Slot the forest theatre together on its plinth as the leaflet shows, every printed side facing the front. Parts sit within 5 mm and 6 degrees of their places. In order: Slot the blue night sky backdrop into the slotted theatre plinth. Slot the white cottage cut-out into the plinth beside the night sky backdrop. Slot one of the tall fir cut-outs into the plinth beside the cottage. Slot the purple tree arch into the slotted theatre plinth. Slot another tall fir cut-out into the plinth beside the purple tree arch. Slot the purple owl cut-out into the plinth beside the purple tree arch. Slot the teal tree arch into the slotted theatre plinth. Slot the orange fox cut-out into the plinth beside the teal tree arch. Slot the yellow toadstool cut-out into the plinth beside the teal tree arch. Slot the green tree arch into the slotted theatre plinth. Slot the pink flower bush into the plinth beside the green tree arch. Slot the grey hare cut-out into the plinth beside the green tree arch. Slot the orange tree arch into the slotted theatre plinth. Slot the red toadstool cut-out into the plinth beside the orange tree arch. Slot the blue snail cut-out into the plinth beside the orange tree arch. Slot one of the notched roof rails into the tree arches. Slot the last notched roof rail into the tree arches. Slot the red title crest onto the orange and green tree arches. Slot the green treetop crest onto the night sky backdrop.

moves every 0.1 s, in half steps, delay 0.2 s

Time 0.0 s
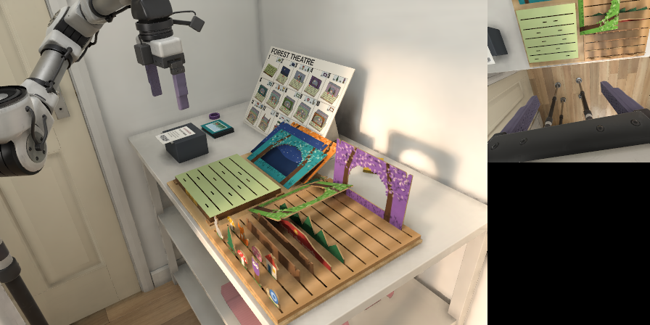C531 R457569434499600500561501421110e390537490

hold
R500494500
R500482500e500482500
R500464500e500464500
R500450500e500452500
R500446500e501452498
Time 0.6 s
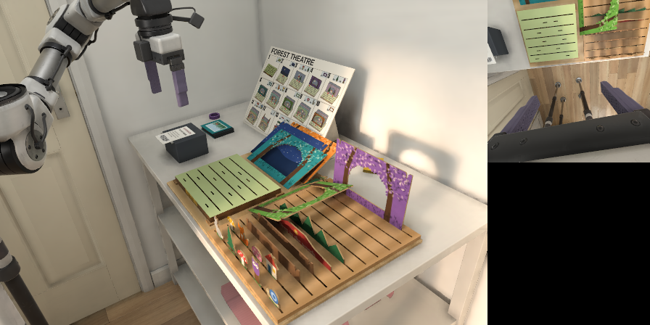C531 R457566434499600500561501421110e391536489

R500452500e501456498
R500460500e500460500
R500464500e499460502
R500472500e499464504
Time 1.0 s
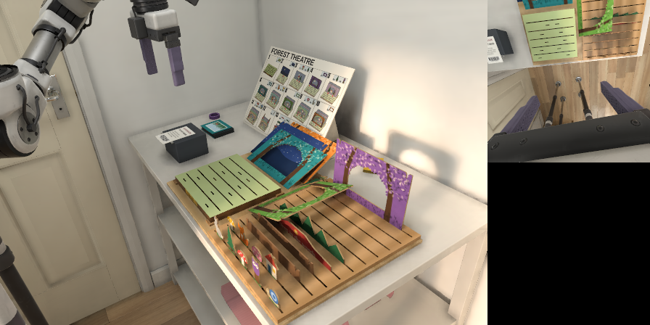C531 R457556434499600501561501421110e391526489

hold
hold
hold
hold
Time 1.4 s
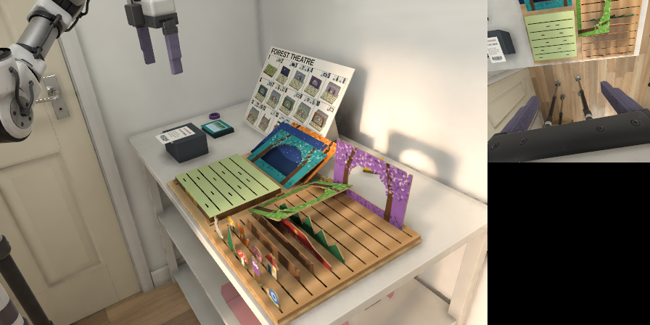C531 R457551434499600500561501421110e390519490

hold
B502501498
B512503486
B527506470
B538507458
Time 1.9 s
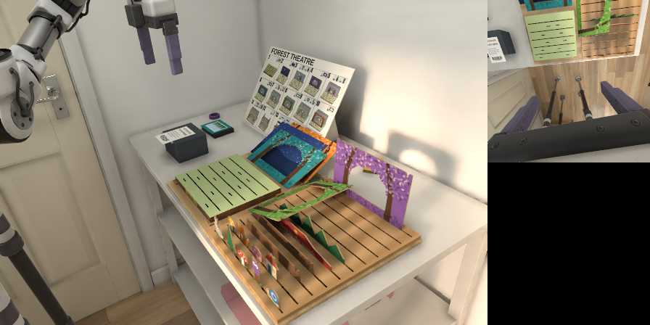C531 R457551434499600501561501421110e391519490

B539508457
B529506469
B512503486
hold
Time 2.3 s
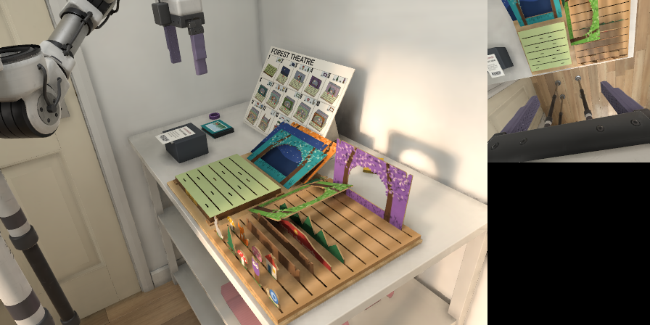C531 R473552432499600500552501415110e412519493

hold
hold
hold
hold
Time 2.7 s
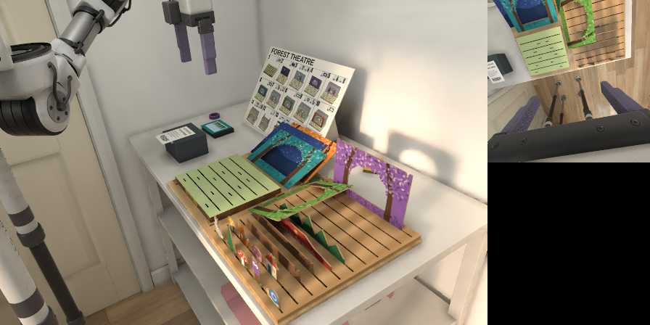C531 R475551430499600501550501414110e416519494

hold
hold
hold
hold
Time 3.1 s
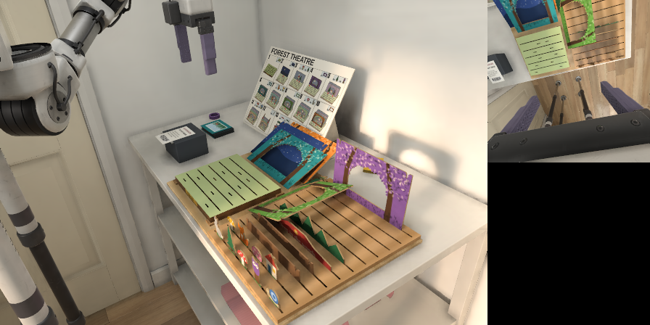C531 R475551430499600501550501414110e416519494

R501502494498498500500
R502504484492496501500
R507508469486492502500
R509510455479488503500e512506500
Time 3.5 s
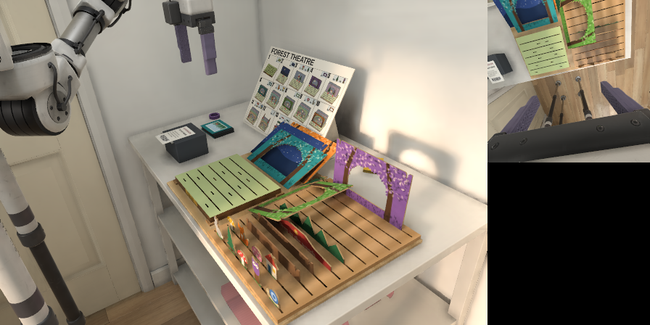C531 R475551430499600500551500414110e416519494

R509510439473482504500e512506500
R509508424467476505500e516510500
R511506411460472510500e522514501
R511500398453468517500e526518500
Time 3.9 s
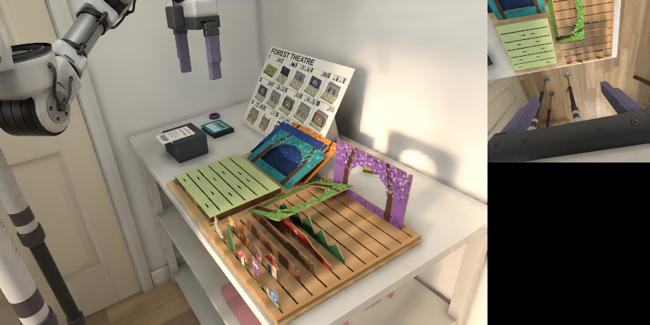C531 R477553421498599486558490419110e419521494

R512492389448462523500e528520500
R513482383445456530500e531522498
R516470379442452540500e535524497
R521458382438448550500e537530497
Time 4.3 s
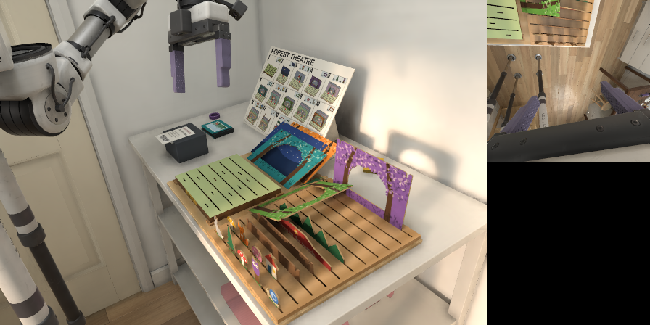C531 R478554403494592460574477437110e424524493

R529448387439444560500e539530496
R538442394439444570500e539528494
R548438406438444578500e540530492
R562440420441444586500e542534490
